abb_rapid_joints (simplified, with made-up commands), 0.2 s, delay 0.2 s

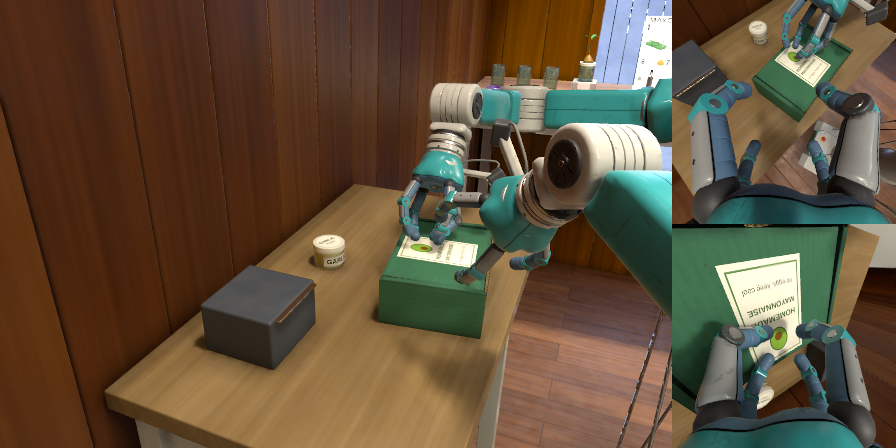R joints 74 46 -53 99 88 -67 36, 516 -61 97, 19 56 -81, 83 34 44, 37, tips 0 -24 122, 26 0 123, 0 26 123, -25 0 123. L joints 70 68 -44 122 -87 58 -35, 456 122 182, 34 -66 -67, -39 -75 54, 90, tips 0 52 123, 52 0 123, 0 -51 124, -52 0 123. Torso joints 370. Base. Camera 537 741 486, 13 -90 -42, -99 -14 -2
T_ROB_R: MoveAbsJ [73.9,46.4,-52.9,99.0,88.2,-67.3,36.1], v10, fine, tool0;
T_ROB_R: g_MoveTo 37.4;
T_ROB_R: Set_thumb [0.0,-24.3,122.4];
T_ROB_R: Set_index [26.2,0.0,122.9];
T_ROB_R: Set_middle [0.0,26.5,123.0];
T_ROB_R: Set_ring [-25.3,0.0,122.6];
T_ROB_L: MoveAbsJ [70.3,67.6,-43.7,121.9,-87.4,58.1,-35.1], v10, fine, tool0;
T_ROB_L: g_MoveTo 89.6;
T_ROB_L: Set_thumb [0.0,51.6,123.4];
T_ROB_L: Set_index [51.5,0.0,123.2];
T_ROB_L: Set_middle [0.0,-51.4,123.6];
T_ROB_L: Set_ring [-51.8,0.0,123.0];
Set_torso [369.9];
Set_base [0.0,0.0,0.0];

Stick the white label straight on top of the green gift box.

T_ROB_R: MoveAbsJ [77.3,39.4,-54.4,93.8,85.8,-67.4,38.5], v200, fine, tool0;
T_ROB_R: g_MoveTo 41.3;
T_ROB_R: Set_thumb [0.0,-27.6,123.4];
T_ROB_R: Set_index [26.6,0.0,123.0];
T_ROB_R: Set_middle [0.0,26.8,123.1];
T_ROB_R: Set_ring [-27.2,0.0,123.4];
T_ROB_L: MoveAbsJ [69.5,68.3,-42.5,120.2,-83.7,58.3,-41.4], v40, fine, tool0;
T_ROB_L: g_MoveTo 90.0;
T_ROB_L: Set_thumb [0.0,51.8,123.4];
T_ROB_L: Set_index [51.9,0.0,123.2];
T_ROB_L: Set_middle [0.0,-51.8,123.6];
T_ROB_L: Set_ring [-51.9,0.0,123.6];
Set_base [-0.2,0.0,0.0];
